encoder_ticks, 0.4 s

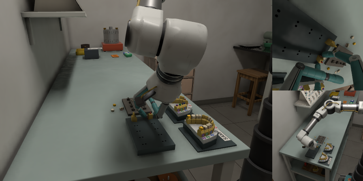R joints 91 -6 -117 70 -93 98 -20, 481 14 26, 5 -57 -82, 7 -82 57, 49, tips 0 53 154, 18 9 199, -17 10 200. Torso joints 403. Base. Camera 606 518 311, -15 -92 -36, -99 16 -1
3079,1981,716,2841,995,3159,1825,49,0,53,154,18,9,199,-17,10,200,403,0,0,2048

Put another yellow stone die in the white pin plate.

3078,1981,716,2840,994,3157,1825,49,0,54,154,17,9,199,-17,10,200,403,0,0,2048
